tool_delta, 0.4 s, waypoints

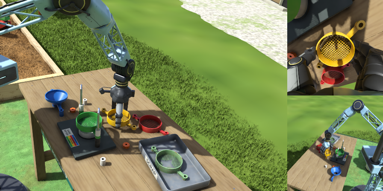R -25 846 1168, 0 100 0, -2 0 100, 108, tips 0 -66 176, 30 59 178, 0 65 178, -30 58 179. Base. Camera 1652, 6 52 85, 99 -12 0

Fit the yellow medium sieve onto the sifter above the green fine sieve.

R533476419500500511485t500522500i500489500m500483501r500491500
